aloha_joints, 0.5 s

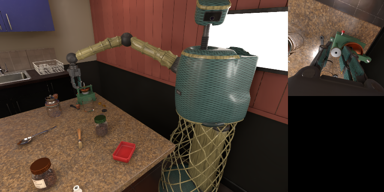R joints 123 43 34 68 125 72 72, 882 -532 170, 0 0 -100, -91 -42 -1, 35. Torso joints 806. Base. Camera 730 838 637, -29 -86 -41, -95 32 0
[2.143, 0.755, 0.596, 1.189, 2.186, 1.255, 1.262, 0.31, 0.806, 0.000, 0.000, 0.000]

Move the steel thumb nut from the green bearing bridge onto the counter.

[2.142, 0.752, 0.594, 1.184, 2.191, 1.257, 1.337, 0.00, 0.806, 0.000, 0.000, 0.000]
